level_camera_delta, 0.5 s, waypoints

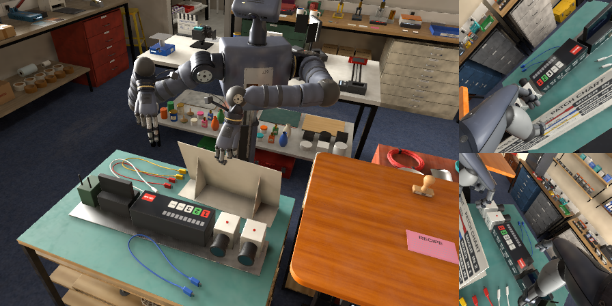R -250 637 965, 0 100 0, 16 0 -99, 96, tips 15 -12 123, 24 105 124, 6 106 125, -10 40 66, -21 39 60. L 13 701 914, 13 95 28, 39 -31 87, 35, tips 15 -22 124, 24 -72 125, 6 -73 125, -10 -40 67, -21 -39 60. Base. Camera 979, 2 60 80, 100 -4 0

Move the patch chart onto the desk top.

R500500500t500500500i500500500m499500500r500500500l501500500 L504530508500500500485t500492500i500509500m501507501r500500499l500500500 B500500500
